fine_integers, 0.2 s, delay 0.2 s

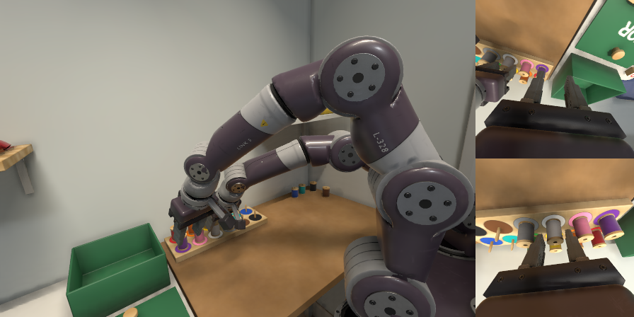R 530 244 866, 56 7 -83, -13 99 0, 41. L 414 375 942, 46 9 -89, -18 98 0, 41. Base. Camera -58 519 1246, 81 -52 -25, -55 -83 -7
53036,24365,86619,-1738,25379,476,4148,41370,37454,94183,-2417,26484,666,4129,0,0,0

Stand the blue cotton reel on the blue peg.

51129,20314,89935,-1740,25386,465,4148,41337,37436,94206,-2415,26479,680,4129,-2,1,-4
